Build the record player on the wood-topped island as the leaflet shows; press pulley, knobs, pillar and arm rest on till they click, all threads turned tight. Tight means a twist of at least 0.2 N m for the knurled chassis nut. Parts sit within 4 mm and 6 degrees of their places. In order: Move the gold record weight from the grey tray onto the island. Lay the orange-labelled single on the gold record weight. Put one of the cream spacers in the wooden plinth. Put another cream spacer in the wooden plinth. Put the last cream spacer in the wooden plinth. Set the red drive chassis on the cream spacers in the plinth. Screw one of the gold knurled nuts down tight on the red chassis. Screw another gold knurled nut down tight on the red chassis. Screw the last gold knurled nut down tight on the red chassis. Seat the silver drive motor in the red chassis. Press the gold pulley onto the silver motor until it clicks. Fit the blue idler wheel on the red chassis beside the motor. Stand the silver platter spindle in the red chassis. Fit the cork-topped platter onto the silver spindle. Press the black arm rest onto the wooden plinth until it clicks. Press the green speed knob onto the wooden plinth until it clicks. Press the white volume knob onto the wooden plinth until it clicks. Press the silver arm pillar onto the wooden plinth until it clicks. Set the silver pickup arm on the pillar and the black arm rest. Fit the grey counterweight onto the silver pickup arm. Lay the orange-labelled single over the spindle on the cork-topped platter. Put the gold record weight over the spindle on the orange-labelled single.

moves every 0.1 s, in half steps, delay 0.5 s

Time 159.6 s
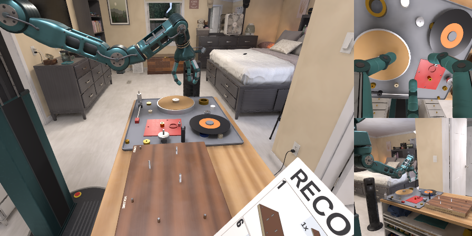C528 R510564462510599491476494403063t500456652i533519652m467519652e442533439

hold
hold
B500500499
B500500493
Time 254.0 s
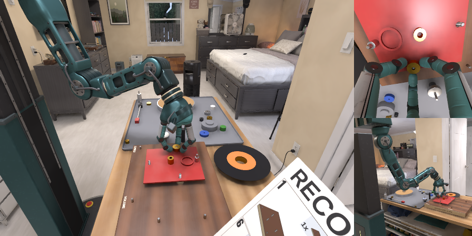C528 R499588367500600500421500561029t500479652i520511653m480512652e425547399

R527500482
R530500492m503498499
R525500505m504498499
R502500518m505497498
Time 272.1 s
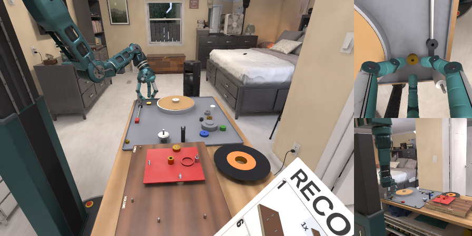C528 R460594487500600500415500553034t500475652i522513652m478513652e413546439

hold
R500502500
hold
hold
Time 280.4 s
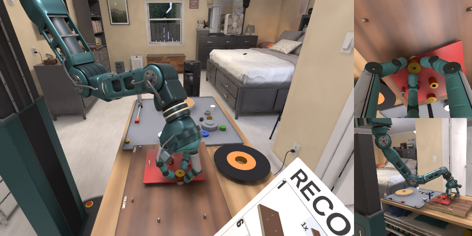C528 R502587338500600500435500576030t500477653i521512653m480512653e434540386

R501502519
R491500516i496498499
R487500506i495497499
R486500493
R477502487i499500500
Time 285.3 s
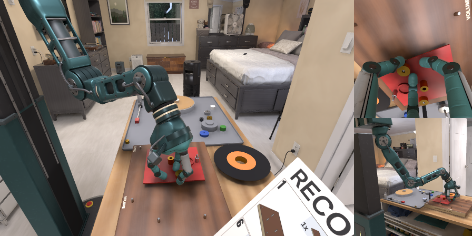C528 R496588338500600500435500576032t500473654i520511652m480512653e430543387

R504502507m505497498
R485502532m505497498
R483500528m503498499
hold
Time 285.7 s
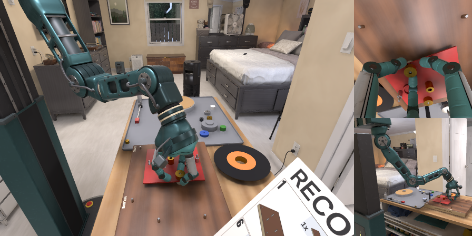C528 R500588336500600501435500576033t500477652i520512652m476514654e433540385

Rm500500501
Rm499501501
hold
hold
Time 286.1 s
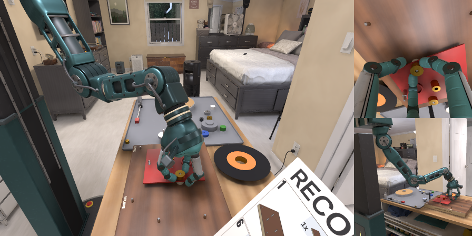C528 R502588336500600501435500576030t500476653i520511652m480512652e435539385

R500500500m499501500
hold
R502500499
hold
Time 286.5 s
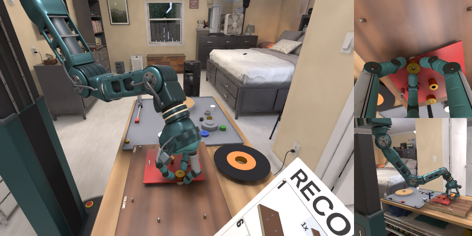C528 R501588338500600500435500576030t500476653i520512652m481511652e434540386

hold
R506500501
R512500504
R511500512
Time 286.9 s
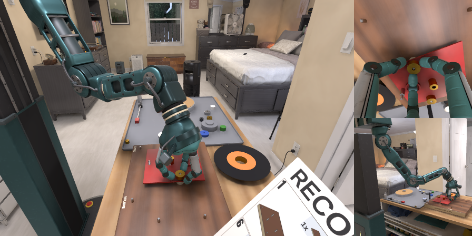C528 R501588338500600500435500576030t500476653i520512652m480512653e434540386

R505500518
R495502518i497498499
R489502512i496498499
R487502502i496497499
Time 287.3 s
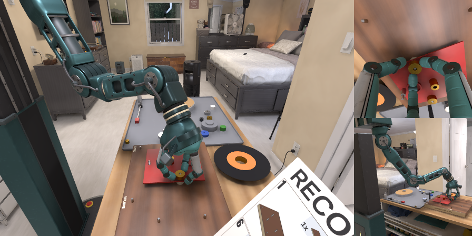C528 R502588338500600500435500576031t500476653i521512652m480512652e435540385

R483500490
R469500487t500501499i499500500
R459500486i501500500
R468502481t500504498
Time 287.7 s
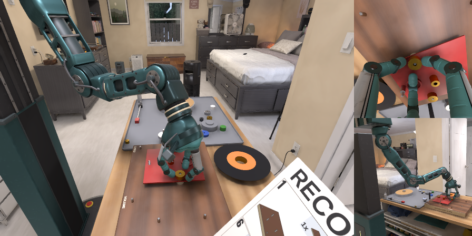C528 R502588340500600500435500576032t500476653i522513653m480512652e435540387

R490502475t500505498
R520500484t500502500
R543500495t500500501
R552500487
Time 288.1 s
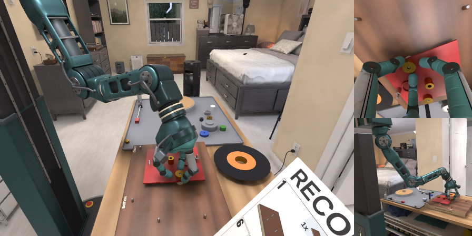C528 R499588339501600500435500576032t500474654i519511652m480512652e432542387

R548500470t500499500m503498499
R537502480m505497499
R527502504m506497499
R502500528
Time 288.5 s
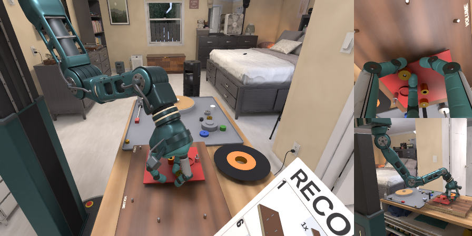C528 R496588336500600501435499576030t500478652i520511652m479512652e431541385

R480500538
R480500538m499500500
R492502534m498501500
R494502523
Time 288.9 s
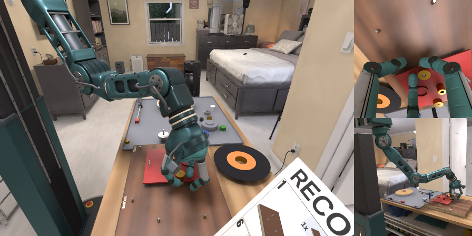C528 R506588333500600501435499576030t500477652i520511652m480511652e438536382

R490502514i496498499
R487502499i496498499
R484502487
R469500487
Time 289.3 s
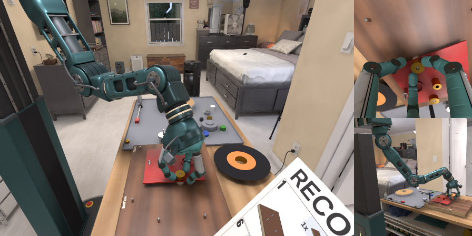C528 R503588338500600500435500576031t500477652i523513653m481511652e436539385

R458500487t500501500i501500500
R468502481
R492502474t500505499
R523500484t500502500
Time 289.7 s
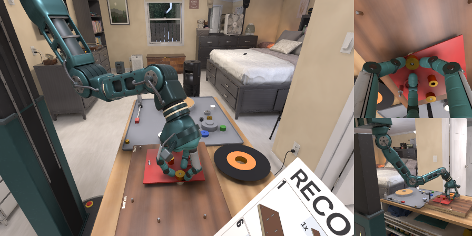C528 R501588340500600500435500576030t500476652i520511652m480512652e433541387

R544500497t500500499
R553500486t500499500
R549502469
R539502479m505497499
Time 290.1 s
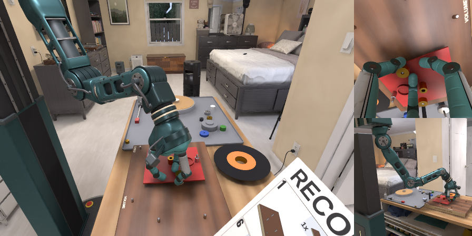C528 R495588337500600500435500576030t500476653i519511652m480512652e430543387

R525502505m506497499
R500500529
R480500538
R478500536
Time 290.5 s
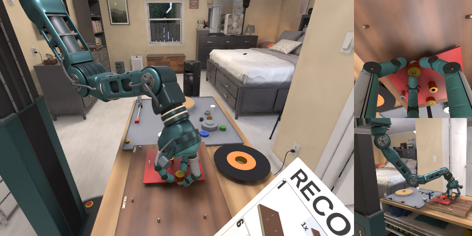C528 R501588336500600501435499576033t500477652i520511652m476514653e435539384

R492502534m498501500
R496502522
R492502513i496498499
R487502499
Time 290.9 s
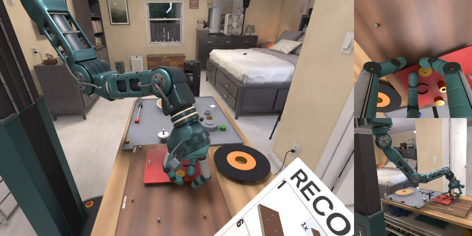C528 R505588335500600500435500576029t500476653i520512652m482511652e438537383

R483502490i498499500
R469500487
R458500487t500501500i501500501
R467502479
